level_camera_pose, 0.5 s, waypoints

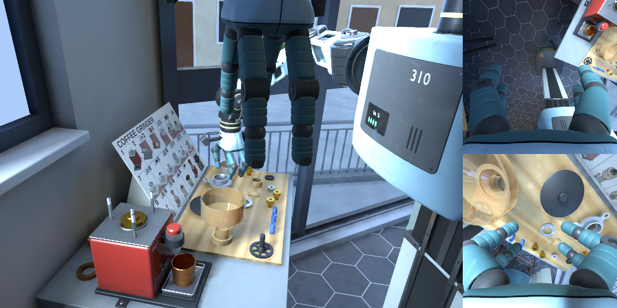R 8 454 865, 0 100 -1, -47 1 88, 57, tips 19 -37 119, 19 37 119, -19 37 119, -19 -37 119. L 28 99 292, 0 100 0, -17 0 99, 112, tips 19 66 131, 19 -66 131, -19 -66 131, -19 66 131. Base. Camera 605, 1 42 91, 100 -3 0
R502613466500600499453501588057t500500500i500500500m500500500r500500500 L507525323500600500483500599112t500500500i500500500m500500500r500500500 B500500500

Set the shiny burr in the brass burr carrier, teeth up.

R515639481500600499449501586058t500500501 B501500500
